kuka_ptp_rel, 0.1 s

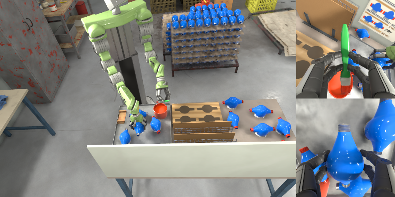R joints 0 19 45 31 141 116 -95, 615 -195 104, 1 0 -100, -55 -84 -1, 69, tips 19 -44 146, 18 42 147, -18 41 146, -18 -43 147. L joints -13 -32 67 77 29 -76 124, 585 54 223, 70 -28 -66, -11 -95 28, 12, tips 18 12 146, 18 -16 146, -18 -11 145, -18 11 145. Torso joints 719. Base. Camera 1538 -410 1396, -65 23 -73, 45 88 -12

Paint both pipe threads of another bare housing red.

R: PTP_REL {A1 -0.93, A2 -4.67, A3 5.12, A4 1.96, A5 -1.21, A6 2.81, A7 -4.59}
R: GRIP(54.6)
L: PTP_REL {A1 -0.35, A2 0.10, A3 -1.69, A4 -0.61, A5 -1.19, A6 2.75, A7 -1.02}
L: GRIP(0.0)
